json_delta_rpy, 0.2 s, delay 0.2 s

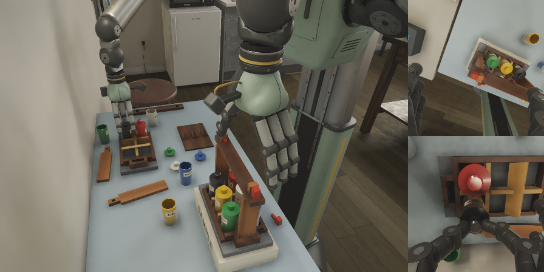R 516 -352 120, 1 7 -100, 20 98 7, 11, tips 0 -16 144, 23 78 145, 0 13 146, -23 78 145. L 455 264 365, 0 0 -100, 9 -100 0, 126, tips 0 76 145, 23 -74 147, 0 -74 147, -23 -74 147. Base. Camera 717 552 657, -42 -71 -57, -86 51 0

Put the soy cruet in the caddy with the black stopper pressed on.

{"right": {"position": {"x": -0.1, "y": 0.0, "z": -1.6}, "grip": 0.00, "thumb": {"thumb_x": 0.0, "thumb_y": -19.9, "thumb_z": 10.5}, "middle": {"middle_x": 0.0, "middle_y": 29.8, "middle_z": 18.3}}}
